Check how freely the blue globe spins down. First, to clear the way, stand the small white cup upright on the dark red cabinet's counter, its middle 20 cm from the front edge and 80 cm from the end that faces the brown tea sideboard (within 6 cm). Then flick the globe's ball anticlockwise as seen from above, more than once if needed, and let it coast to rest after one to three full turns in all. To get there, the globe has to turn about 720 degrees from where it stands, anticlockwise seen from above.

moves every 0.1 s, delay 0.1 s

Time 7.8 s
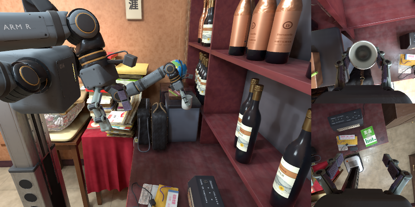C523 R474555350533594489473499404106e390508307 L543605496549587492483500402060e441590494

L493547450500510500500
L493553458500506500500
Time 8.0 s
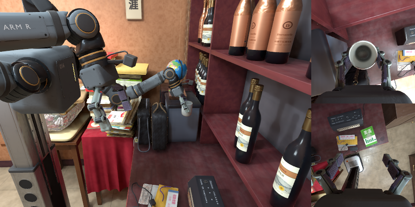C523 R474555349533594489473499404106e390508307 L542613486548587488475500403060e438593488

L491557463
L488560468499502500500
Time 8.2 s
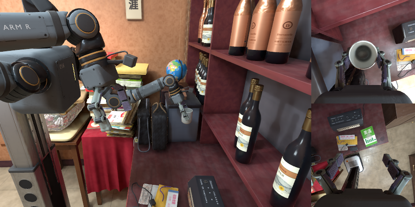C523 R474555349533594489473499404106e390508307 L542622479548587486471501404060e435596483

L483560472
L477560477500502500500
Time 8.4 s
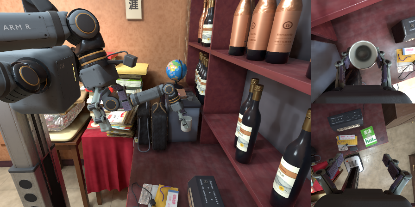C523 R474555349533594489473499404106e390508307 L540632474547587485470500404060e432598480

L472560480500503499500
L465558485500504499500
